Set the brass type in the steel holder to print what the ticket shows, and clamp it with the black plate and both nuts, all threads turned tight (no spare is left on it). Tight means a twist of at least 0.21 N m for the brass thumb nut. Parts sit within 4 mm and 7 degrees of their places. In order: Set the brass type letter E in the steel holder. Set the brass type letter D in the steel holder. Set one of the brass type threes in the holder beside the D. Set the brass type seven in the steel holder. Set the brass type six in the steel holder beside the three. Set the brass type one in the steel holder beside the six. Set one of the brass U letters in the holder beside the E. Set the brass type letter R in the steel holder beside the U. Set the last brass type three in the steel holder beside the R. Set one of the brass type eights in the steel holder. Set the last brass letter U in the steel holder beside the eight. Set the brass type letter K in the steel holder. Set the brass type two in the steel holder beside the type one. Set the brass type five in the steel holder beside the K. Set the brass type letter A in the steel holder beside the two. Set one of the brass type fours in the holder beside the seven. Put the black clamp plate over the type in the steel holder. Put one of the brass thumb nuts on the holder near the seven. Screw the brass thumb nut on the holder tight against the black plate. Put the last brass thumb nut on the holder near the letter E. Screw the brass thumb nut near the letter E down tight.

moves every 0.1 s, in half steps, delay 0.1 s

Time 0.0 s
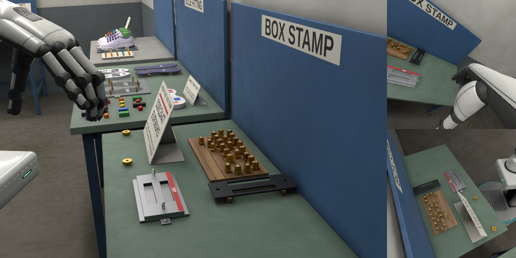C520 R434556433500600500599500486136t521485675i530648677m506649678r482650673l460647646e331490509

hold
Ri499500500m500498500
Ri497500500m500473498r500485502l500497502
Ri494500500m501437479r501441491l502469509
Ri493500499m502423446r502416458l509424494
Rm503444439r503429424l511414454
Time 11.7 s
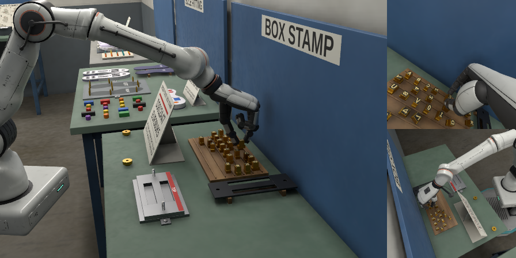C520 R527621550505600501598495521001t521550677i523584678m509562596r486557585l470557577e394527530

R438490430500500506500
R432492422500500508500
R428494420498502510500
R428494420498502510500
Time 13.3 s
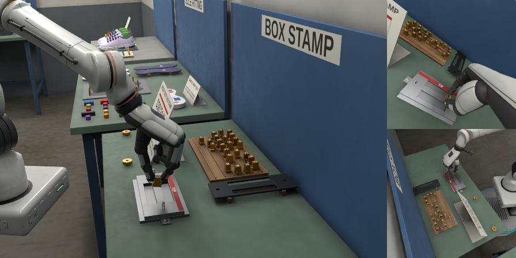C520 R469619485486599498597514517002t521550677i523584678m509563594r486558584l469558576e361516521

R485504484498500504500
R494502494t502505499i500496499r500501499
R500500500
hold
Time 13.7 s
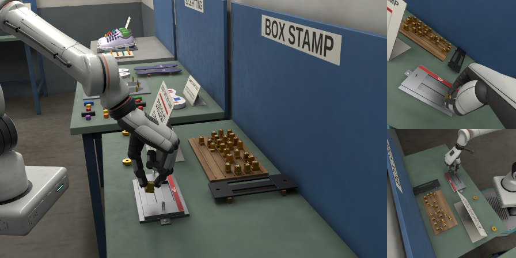C520 R467620483484599497597516517002t522550677i522584678m509563594r486559584l469558576e362517521

hold
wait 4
R500500502
Rt500504499
hold
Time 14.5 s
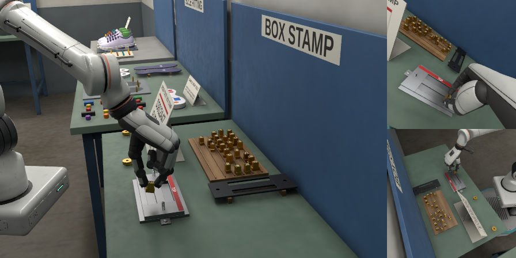C520 R467620483484599497597516517002t522550677i522584678m509563594r486559584l470558576e362517521

hold
R500504498502492500500
R502512496504486500500
R502516496
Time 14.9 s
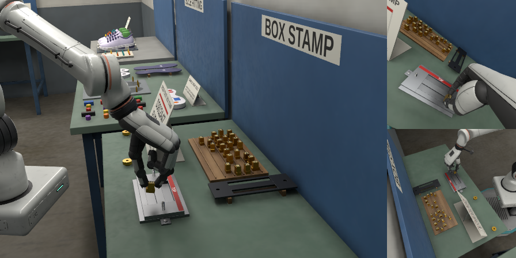C520 R468621483484599497596516521002t522550677i522584678m509563594r486559584l470558576e364517519

R500516498
R498518500
R498520500
R498516500
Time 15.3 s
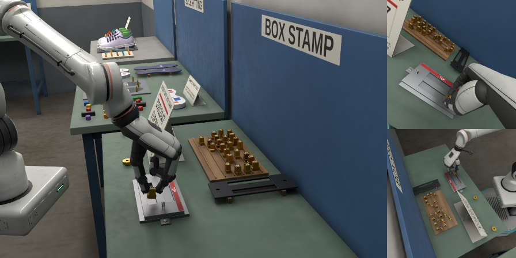C520 R468626482484599498596516524002t522550677i522584678m509563594r486559584l470557576e366517518

R500510500
R500506502500500498500
R500502502500500494500
R496500500502500486500
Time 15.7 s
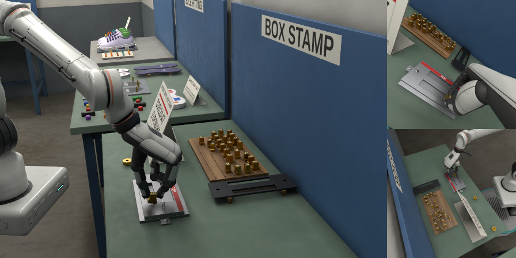C520 R468628482485599498596515524002t522550677i522584678m509563594r486559584l470558576e366517518

R492498498505500476500
R486500498507500472500
R486502498507500474500
R492506496505500484500
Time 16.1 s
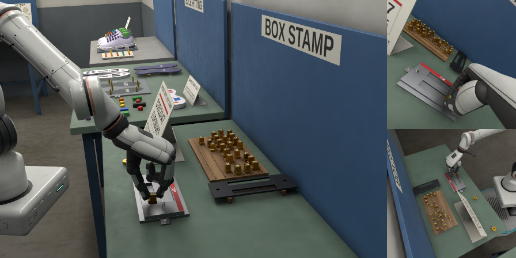C520 R467628482502600502597498524002t522550677i522584678m509563594r486559584l470557576e360516520

R498506496500500494500
R500506496
R498506496t499504498
hold
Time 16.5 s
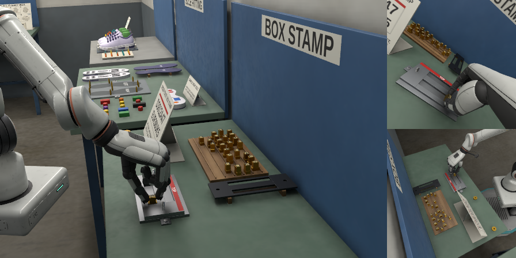C520 R467630481507600502597493524002t522550677i522584678m509563594r486559584l470558576e360516520

R500504498
hold
hold
R498502500500500500500
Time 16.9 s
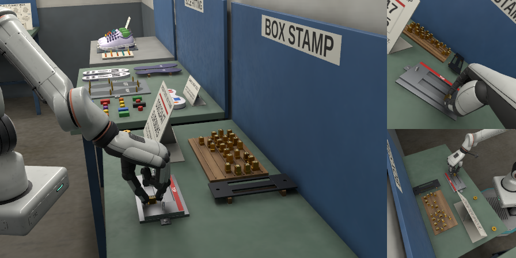C520 R467630481506600502597493524002t522550676i522584678m509563594r486559584l470557576e361516519

hold
hold
R500504500t499502500i500497499
Rt500499500i500499500
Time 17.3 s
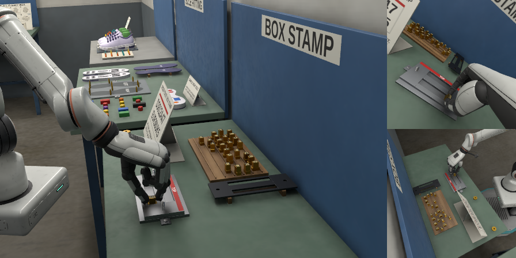C520 R467630481506600503597493524002t522550676i522584678m509563594r486559584l470557576e361516519

Ri500501500
R498502500t500498500i500502500
R498492500t500497500i500502500
R500480502
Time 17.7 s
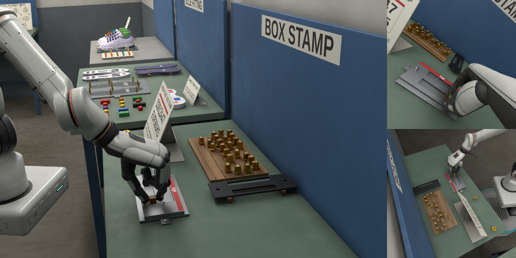C520 R467630481506600503597493524004t522549676i522586678m509563594r486559584l470557576e360516520

R510466512500508500500t500499500
R519462525500516500500t500501500m500499504r500499503l500499502
R527472533500524502500t500500501m500499507
R531488539500528502500t499500501m500499507l500499502
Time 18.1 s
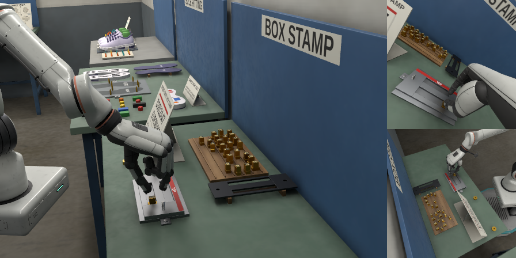C520 R471623485506600502599494513005t522548676i522587678m509562598r486558586l469557578e356516523

R533496543500528500500m500500507r500500503l500500502
R533496543500528500500i500499500m500500503l501500502
R531496539500526500500m499500503r500500503l501500502
R527496535498524498500r500500503l501500502
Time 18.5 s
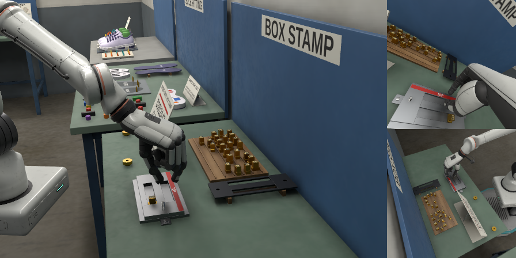C520 R478623494505600501600496492005t521547677i522586678m509561604r486558589l469556580e355516525

R523496533500522498500m500500502r500500503l500500502
R523496531500520500500r500500503l500500502
R525498529500520500500l500500502
R525498531500522500500r500499502
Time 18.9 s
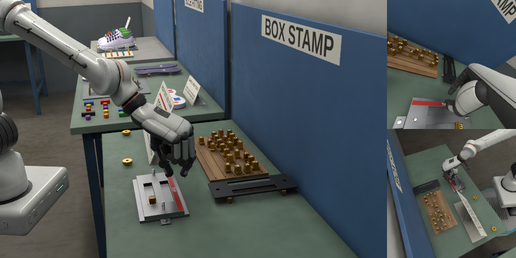C520 R483622501505600500597495476005t521547677i523586678m509561605r486558593l469556583e356516526

R523498531500522500500l501499502
R527498535500524500500
R531496537500526498500
R531498537500526500500
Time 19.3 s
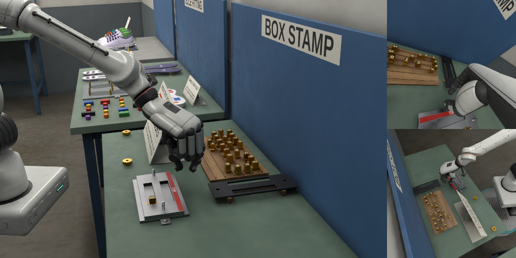C520 R489622508504600499591496459005t521547677i523586678m509561605r486557594l470555585e361516526

R531496537500528500500
R533498541498530500500
R550498562498542500500
R567498582498558500500
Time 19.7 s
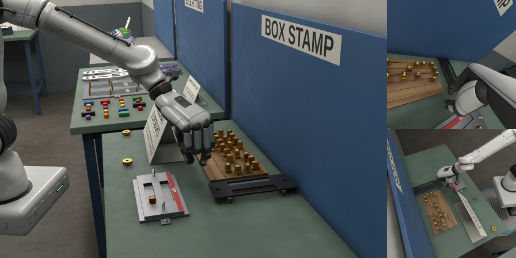C520 R498621519504600498578496437005t521547677i523586678m509561605r486557594l470555585e372518529

R571502586498560500500
R565506582498556500500
R554508568500548500500
R538506549500534500500
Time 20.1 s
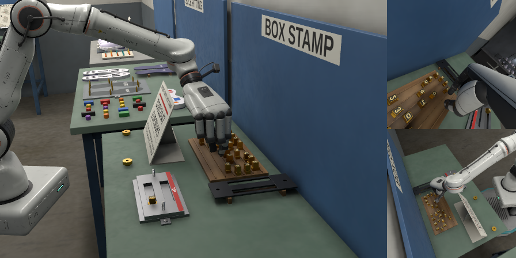C520 R511622534503600495549494413005t521547677i523586678m509561605r486557594l470555585e391526537

R523504529500520500500
R506500510
hold
hold
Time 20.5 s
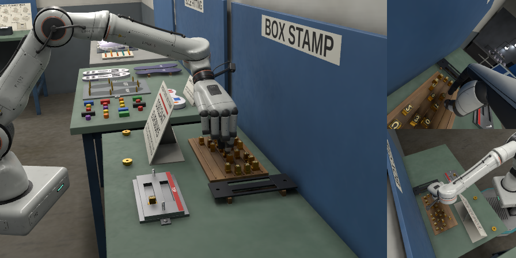C520 R515623540502600494537494407005t521547677i523586678m509561605r486557594l470555585e402533543

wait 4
R498498498
hold
hold
R508504494t500497500i499502500
R518510493
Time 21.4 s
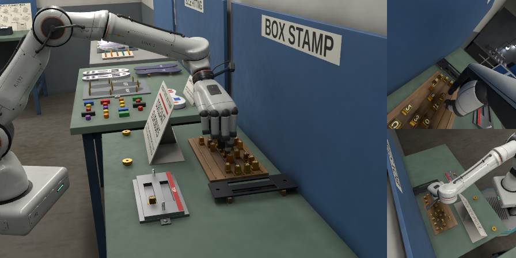C520 R515623540502600495537494407005t521547677i523586678m509561605r486557594l470555585e402534542

R518518493
R510524496500498498500
R504520498
R500516498t500505500i500496500
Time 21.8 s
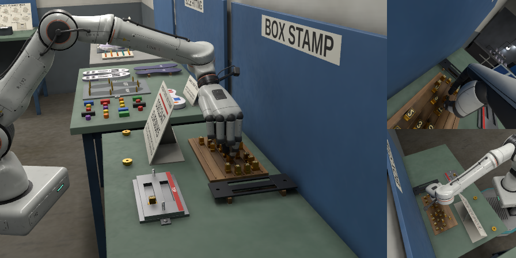C520 R519627539503600495538494408009t521544677i522587678m509562606r486557594l470555585e405536543

Rt501507500i501494500
Rt500507500i501494500
Rt500501500i501494500
Rt500504498i500495498m500500499r500500499l500500499
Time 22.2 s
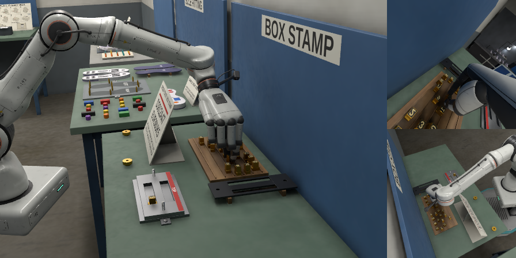C520 R519629539503600495538494408002t521549678i522583679m509561606r486557594l470555585e405536543

Rt501506498i501494498m500500496r500500496l501500497
Rt501508498i501496498m500499495l501500496
R498488498t501509498i501494498m500500495r500500496l501501496
R496476498m500500495r500500496l501501496
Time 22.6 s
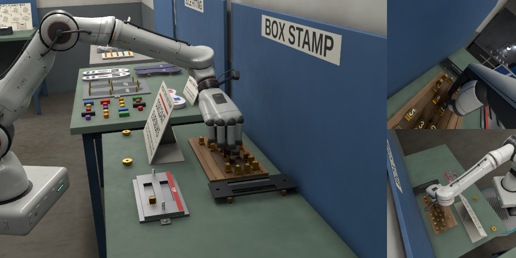C520 R519629539503600495538494408001t521549677i523582679m509561601r486557590l470555581e405536543

R492462490500494502500i501493498m500500495r500500496l500501497
R485456478500486504500
R465464453502468506500m500501497r499501497l500501498
R448480432502452508500
